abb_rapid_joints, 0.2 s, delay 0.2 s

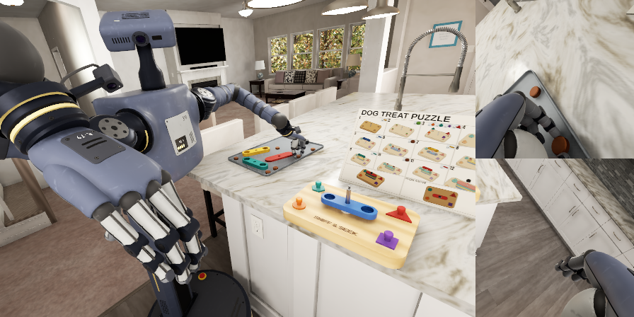R joints 45 124 -29 122 112 -58 14, 366 -439 1233, 0 0 -100, 100 0 0, 96, tips 15 -12 123, 21 106 124, 4 106 125, -13 107 122, -28 104 102. L joints 56 91 -82 116 38 -65 95, 424 510 934, 0 0 -100, -64 -76 0, 10, tips 15 -29 124, 15 -65 125, 6 -43 73, -10 -40 65, -21 -39 59. Torso joints 758. Base. Camera 540 -584 1409, -35 85 -40, 94 34 -9
T_ROB_R: MoveAbsJ [45.1,124.3,-29.2,122.4,112.4,-57.9,14.4], vmax, fine, tool0;
T_ROB_R: g_MoveTo 96.0;
T_ROB_R: Set_thumb [14.9,-12.0,123.1];
T_ROB_R: Set_index [21.1,105.6,124.2];
T_ROB_R: Set_middle [3.9,106.3,125.3];
T_ROB_R: Set_ring [-12.5,106.7,121.6];
T_ROB_R: Set_little [-28.2,104.4,102.2];
T_ROB_L: MoveAbsJ [56.4,90.9,-81.8,116.5,37.9,-64.7,95.0], vmax, fine, tool0;
T_ROB_L: g_MoveTo 10.3;
T_ROB_L: Set_thumb [14.9,-28.7,124.3];
T_ROB_L: Set_index [15.2,-64.7,125.3];
T_ROB_L: Set_middle [6.2,-43.4,73.4];
T_ROB_L: Set_ring [-10.0,-40.3,65.0];
T_ROB_L: Set_little [-21.4,-39.1,58.8];
Set_torso [757.9];
Set_base [0.0,0.0,0.0];

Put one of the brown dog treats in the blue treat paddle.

T_ROB_R: MoveAbsJ [45.2,124.3,-29.3,122.4,112.5,-57.9,14.4], vmax, fine, tool0;
T_ROB_L: MoveAbsJ [57.0,91.4,-80.9,117.4,38.9,-65.8,94.2], vmax, fine, tool0;
T_ROB_L: g_MoveTo 0.0;
T_ROB_L: Set_thumb [15.1,-33.3,123.6];
T_ROB_L: Set_index [15.2,-60.0,124.6];
T_ROB_L: Set_middle [6.2,-43.5,69.2];
T_ROB_L: Set_ring [-10.0,-41.4,61.6];
T_ROB_L: Set_little [-21.1,-39.6,55.8];
Set_base [-0.1,0.0,0.0];
